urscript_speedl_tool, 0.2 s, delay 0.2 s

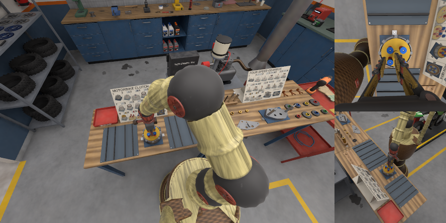R -107 789 359, 0 100 0, -23 0 97, 27. Base. Camera 925, 0 83 56, 100 0 0

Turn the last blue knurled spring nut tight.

speedl(in_tool([0.025, 0.012, 0.003, 0.00, 0.00, -1.87]), a=5)
rq_move(202)
set_base([0.000, 0.000, 0.00])
